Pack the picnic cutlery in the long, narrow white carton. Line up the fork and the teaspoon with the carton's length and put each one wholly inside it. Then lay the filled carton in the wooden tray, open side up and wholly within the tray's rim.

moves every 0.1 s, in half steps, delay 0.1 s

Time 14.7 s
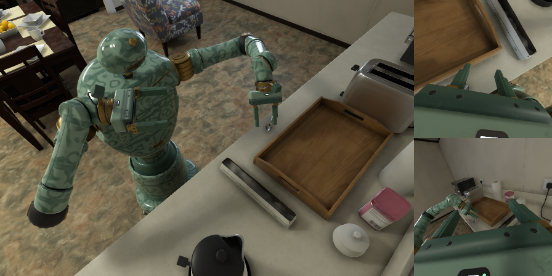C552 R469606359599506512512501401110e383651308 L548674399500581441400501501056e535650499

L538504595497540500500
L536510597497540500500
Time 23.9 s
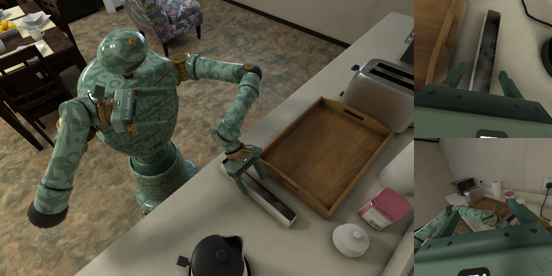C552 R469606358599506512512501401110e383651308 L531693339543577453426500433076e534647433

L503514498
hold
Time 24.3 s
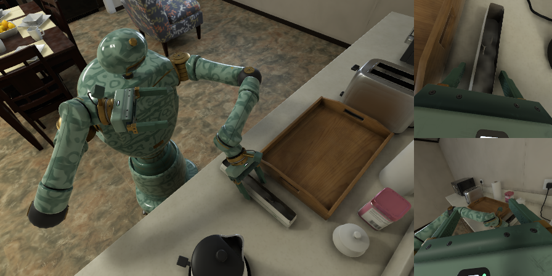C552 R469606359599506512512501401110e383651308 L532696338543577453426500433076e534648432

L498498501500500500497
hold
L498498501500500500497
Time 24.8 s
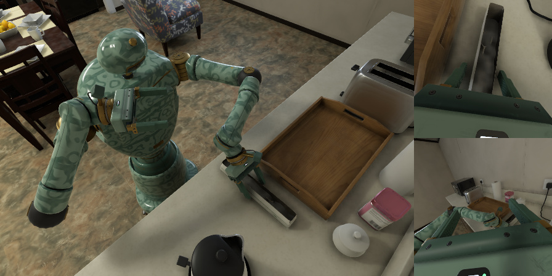C552 R469606359599506512512501401110e383651308 L532696338543577453426500432070e534648432

hold
L500498500500500500497
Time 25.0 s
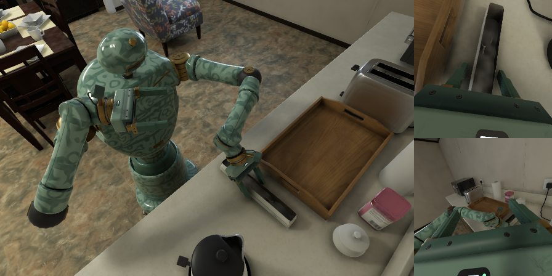C552 R469606359599506512512501401110e383651308 L532696338543577453426500432067e534648432

L500498500
L501498502500500500497
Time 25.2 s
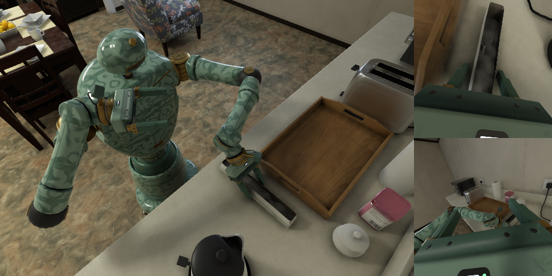C552 R469606359599506512512501401110e383651308 L532696338543577453426500432064e533648432

hold
L498498501500500500497
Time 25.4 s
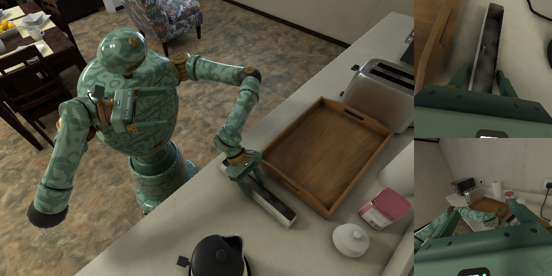C552 R469606359599506512512501401110e383651308 L532696338543577453426500432061e534648432

hold
L498498501500500500497
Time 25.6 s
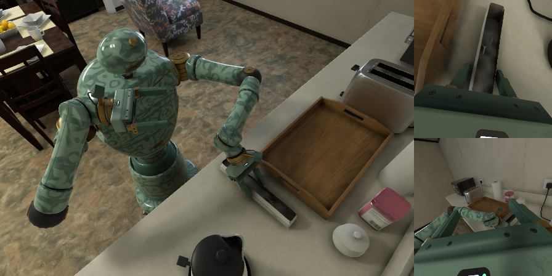C552 R469606359599506512512501401110e383651308 L532696339543577453426500432058e534648432

hold
L500500500500500500497
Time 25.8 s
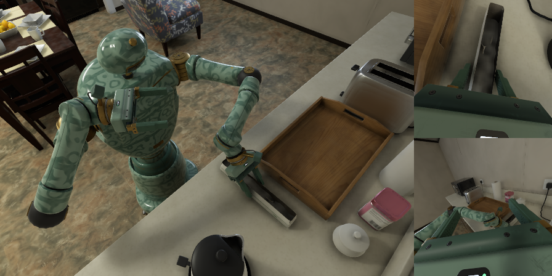C552 R469606359599506512512501401110e383651308 L532696339543577453426500432055e534648432

hold
L498498501500500500497
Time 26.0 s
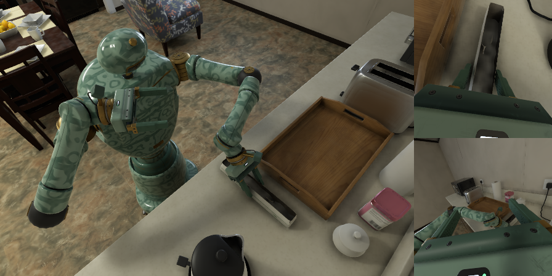C552 R469606359599506512512501401110e383651308 L532696338543577453426500432052e534648432

hold
L500498503500500500497
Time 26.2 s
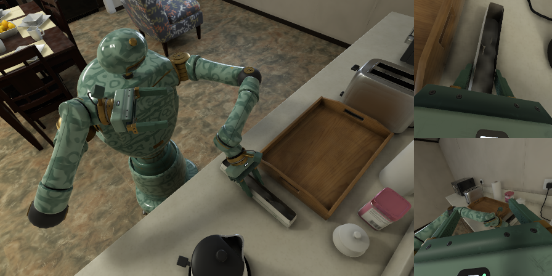C552 R469606358599506512512501401110e383651308 L532696338543577453426500432049e533648432

hold
L500500500500500500497
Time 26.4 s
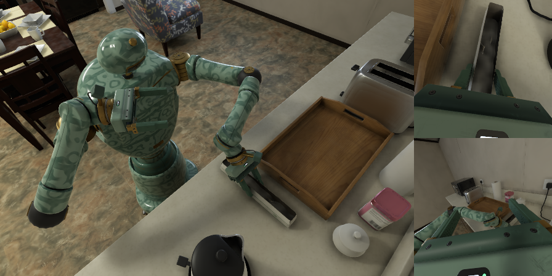C552 R469606359599506512512501401110e383651308 L532696339543577453426500433048e534648432

hold
L500486500
L498464501
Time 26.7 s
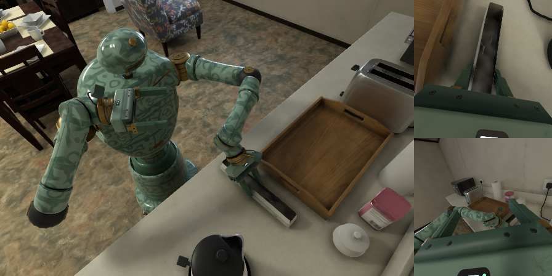C552 R469606359599506512512501401110e383651308 L532696339543577453426500433047e533648432

L501434502497500500500
L501410504
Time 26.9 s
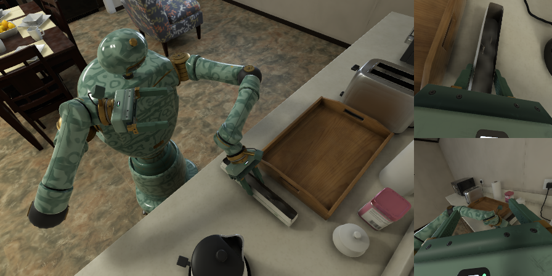C552 R469606358599506512512502401110e383651308 L532692338543578453426500433047e533646432

L520408515499494498500
L549424530500484500500
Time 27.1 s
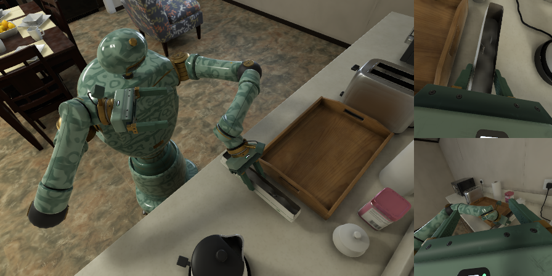C552 R469606359599506512512501401110e383651308 L533682339543577453426500432047e533642433

L571452541500476500500
L577474546500468500500
